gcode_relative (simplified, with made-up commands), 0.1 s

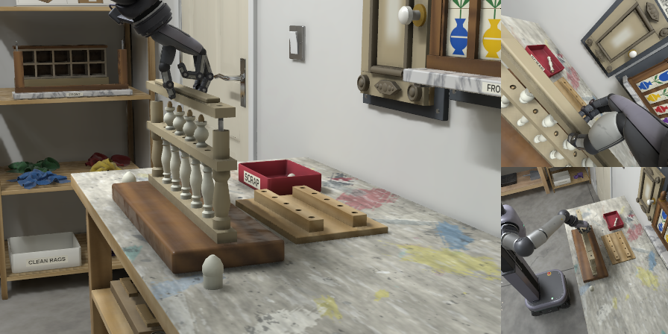R 513 -160 232, 0 0 -100, 100 -1 0, 25, tips 13 19 104, 20 57 105, 5 57 105, -8 30 56. Base. Camera 162 -1399 364, 35 92 -20, 94 -35 0

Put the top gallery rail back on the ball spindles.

G91 G1 X0.1 Y0.0 Z-3.6 A0.0 B0.0 C0.0 S9.8
